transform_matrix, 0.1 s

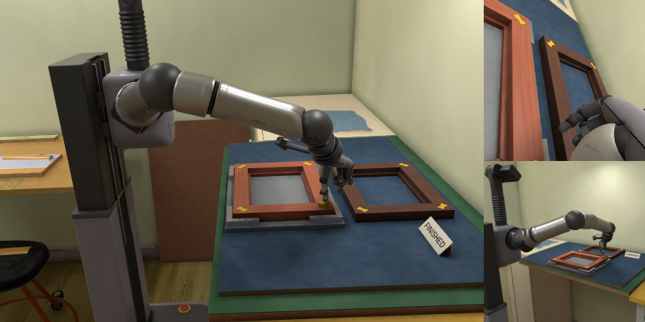R 522 -338 70, -3 2 -100, 72 70 0, 27, tips 12 12 104, 13 67 105, 6 37 62, -8 34 55. Base. Camera 338 -1190 493, -1 93 -37, 100 0 -4
matrix: -0.695 0.719 -0.025 0.522 0.719 0.695 0.019 -0.338 0.031 -0.005 -1.000 0.070; gripper: 0.027; thumb: 0.012 0.012 0.104; index: 0.013 0.067 0.105; middle: 0.006 0.037 0.062; ring: -0.008 0.034 0.055
base: 0.000 0.000 0.000

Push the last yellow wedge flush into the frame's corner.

matrix: -0.695 0.719 -0.027 0.521 0.718 0.695 0.029 -0.339 0.039 0.001 -0.999 0.053; gripper: 0.026; thumb: 0.013 0.012 0.105; ring: -0.008 0.033 0.055
